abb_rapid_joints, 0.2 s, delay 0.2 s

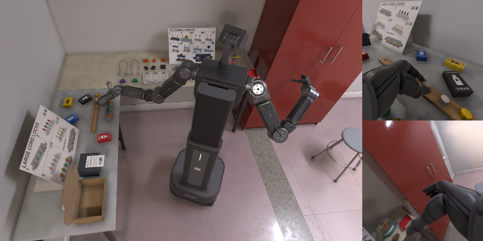R joints -29 34 72 128 90 -64 55, 346 -459 367, 66 67 -32, 71 -70 1, 81, tips 13 -10 103, 18 89 104, 3 90 105, -11 90 102, -24 88 86. L joints -3 29 97 62 -38 -44 107, -45 828 46, 13 73 -68, 98 -18 0, 3, tips 13 -28 105, 13 -50 106, 5 -37 56, -8 -34 50, -18 -34 46. Torso joints 794. Base. Camera -1031 -50 1309, 63 15 -77, 30 -95 6
T_ROB_R: MoveAbsJ [-29.4,34.2,71.7,127.7,90.4,-63.9,54.6], vmax, fine, tool0;
T_ROB_R: g_MoveTo 80.6;
T_ROB_R: Set_thumb [12.5,-10.4,103.3];
T_ROB_R: Set_index [17.8,89.0,104.3];
T_ROB_R: Set_middle [3.3,89.6,105.3];
T_ROB_R: Set_ring [-10.6,89.9,102.2];
T_ROB_R: Set_little [-23.6,87.9,85.8];
T_ROB_L: MoveAbsJ [-2.7,28.9,96.5,62.1,-37.5,-43.9,106.8], vmax, fine, tool0;
T_ROB_L: g_MoveTo 3.2;
T_ROB_L: Set_thumb [12.5,-27.8,105.0];
T_ROB_L: Set_index [13.0,-50.1,106.0];
T_ROB_L: Set_middle [5.3,-37.2,55.9];
T_ROB_L: Set_ring [-8.4,-34.3,50.3];
T_ROB_L: Set_little [-18.2,-33.5,45.8];
Set_torso [794.4];
Set_base [0.0,0.0,0.0];

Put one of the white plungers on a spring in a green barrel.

T_ROB_R: MoveAbsJ [-29.4,34.1,71.5,127.7,90.4,-63.9,54.5], vmax, fine, tool0;
T_ROB_L: MoveAbsJ [-4.8,17.9,95.3,87.8,-24.2,-65.7,85.6], vmax, fine, tool0;
T_ROB_L: g_MoveTo 0.0;
T_ROB_L: Set_thumb [12.9,-35.7,103.0];
T_ROB_L: Set_index [14.2,-42.5,103.9];
T_ROB_L: Set_middle [5.2,-37.1,56.4];
T_ROB_L: Set_ring [-8.5,-34.5,50.0];
T_ROB_L: Set_little [-17.9,-33.6,45.9];
Set_torso [795.2];
